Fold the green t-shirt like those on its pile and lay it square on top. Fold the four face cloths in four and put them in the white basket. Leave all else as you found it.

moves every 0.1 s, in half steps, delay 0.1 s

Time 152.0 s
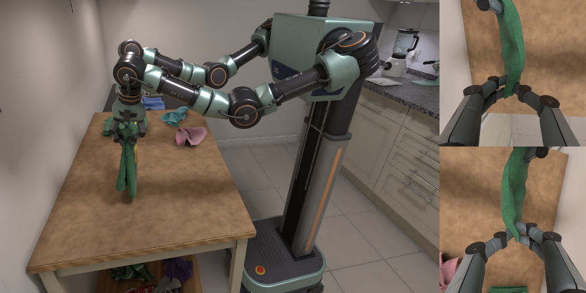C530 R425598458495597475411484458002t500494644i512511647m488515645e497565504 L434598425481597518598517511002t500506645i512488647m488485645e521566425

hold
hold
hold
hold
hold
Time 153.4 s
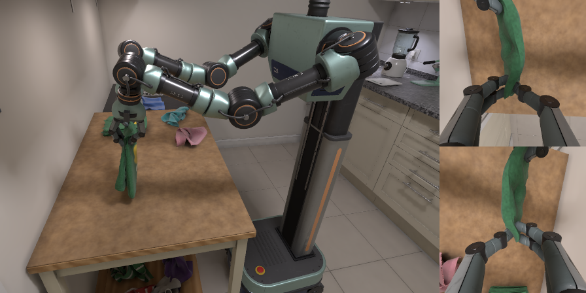C530 R425598458495597475411484458002t500494644i512511647m488515645e497564504 L434598424481597518598517511002t500506645i512488647m488485645e521566425

B499508493
L503496500 B497513489
B496518485
B496522481
B495526477
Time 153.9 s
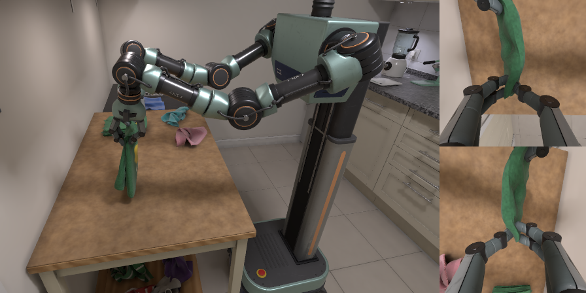C530 R426598459494597475409484462002t500494644i512511647m488515645e500564503 L434598425482597518598517507002t500506645i512488647m488485645e521566422

B494530473
B494534469
B494538466
B493543462
B492547458
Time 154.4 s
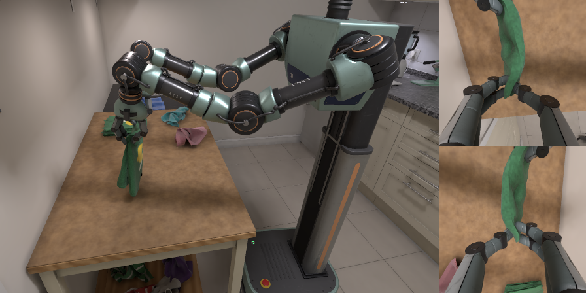C530 R432598461491597476405484473002t500494644i512511647m488515645e510564496 L436598427484597520598517496002t500506645i512488647m488485645e521566414

B491550455
B491554452
B491556450
B491558448
B490562444
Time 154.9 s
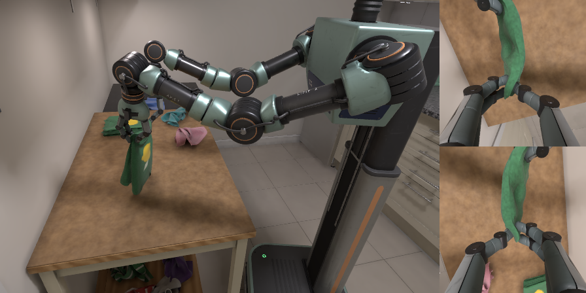C530 R441598463487597478402484490002t500494644i512511647m488515645e523564484 L439597428488597523596517478002t500506645i512488647m488485645e521566401

R503498500 B490565442
B490565442
B489569439
B489571437
B489572436
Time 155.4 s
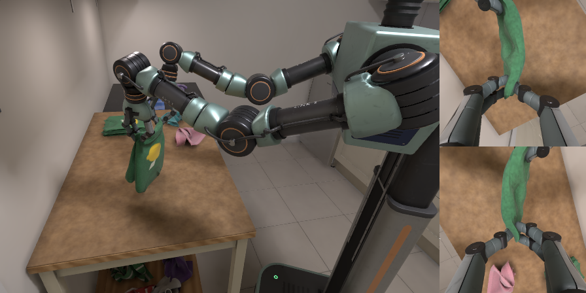C530 R453598464482597481402484513002t500494644i512511647m488515645e538564466 L443598430494597525589517457002t500506645i512488647m488485645e516566386

B490571437
B489573434
B489573435
B489572436
B490572436
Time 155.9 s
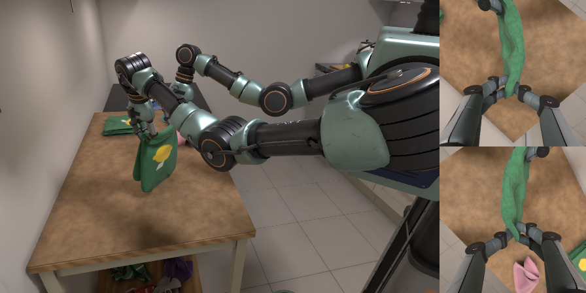C530 R465598461478597487408484537002t500494644i512511647m488515645e548564442 L447598431500597526575517436002t500506645i512488647m488485645e508565370

B490572436
B489572436
B489571436
B489570437
B490568440
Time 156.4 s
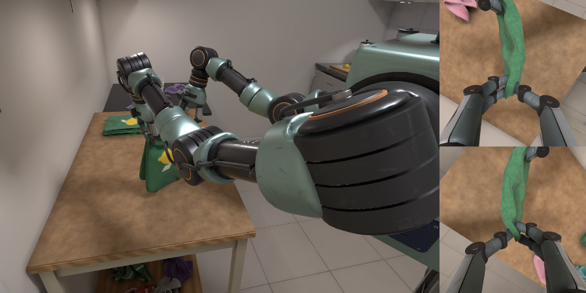C530 R476598455476597492420484558001t500494644i512511647m488515645e552564417 L452598431506597525557517420002t500506645i512488647m488486645e495565356

B490565443
B490564442
B490561444
B491558448
B491555452
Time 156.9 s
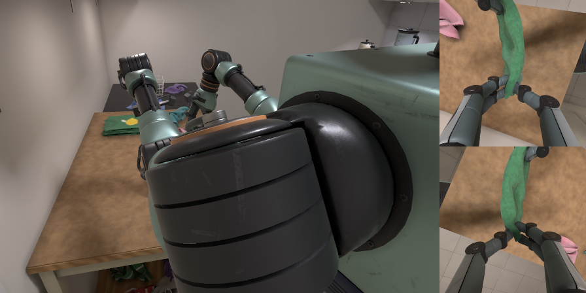C530 R485598448475597498434484574001t500494644i512511647m488514645e551564394 L455598430512597523538517409002t500506645i512488647m488486645e481565347

B491553453
B492549456
B493545460
B493542462
B493538466
